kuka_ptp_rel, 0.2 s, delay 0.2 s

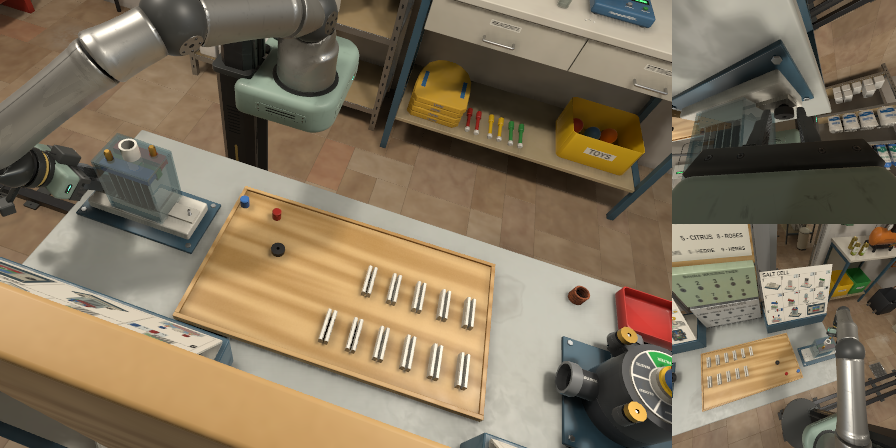R joints 106 66 -27 59 16 102 -17, -226 -456 56, 29 62 -73, -91 42 -1, 36. Torso joints 575. Base. Camera 296 -895 757, -7 59 -81, 95 28 13

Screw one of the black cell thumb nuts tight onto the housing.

PTP_REL {A1 -0.13, A2 0.14, A3 -0.04, A4 -0.23, A5 -0.26, A6 0.16, A7 -0.71}
